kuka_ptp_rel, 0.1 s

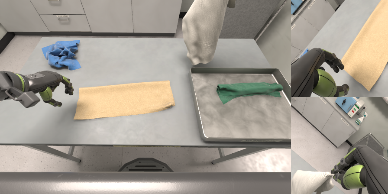R joints 129 18 -86 27 92 -91 3, 614 -239 1321, 3 1 -100, 99 14 4, 0, tips 15 42 124, 25 47 125, 6 44 124, -10 43 56, -22 41 51. L joints 95 93 -100 141 66 -54 34, 346 283 915, 0 0 -100, -93 35 0, 35, tips 15 -22 124, 24 -72 126, 7 -72 125, -10 -40 66, -21 -39 60. Torso joints 373. Base. Head 0 58. Camera 91 1 1327, 53 0 -85, 0 -100 0

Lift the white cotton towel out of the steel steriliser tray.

L: GRIP(35.2)
